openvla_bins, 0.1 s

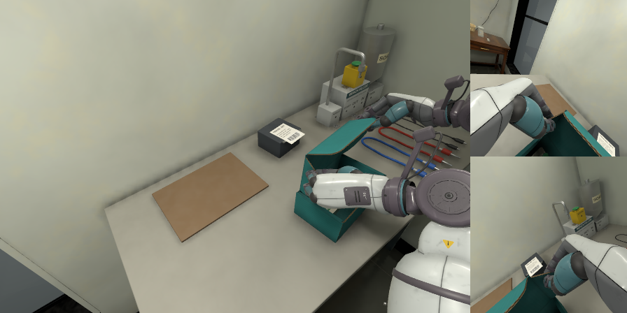R 351 -88 696, -77 44 46, 11 -62 77, 0, tips 20 49 152, 25 67 155, 9 55 79. L 184 45 570, -8 -11 99, 97 -23 5, 0, tips 22 -46 153, 25 -66 156, 9 -56 79. Base. Camera 1471, -8 -74 -67

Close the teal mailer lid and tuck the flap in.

127 130 127 121 130 134 0 128 128 128 128 128 128 128 128 128 130 127 129 131 128 119 1 128 128 128 128 128 128 128 128 128 128 128 128
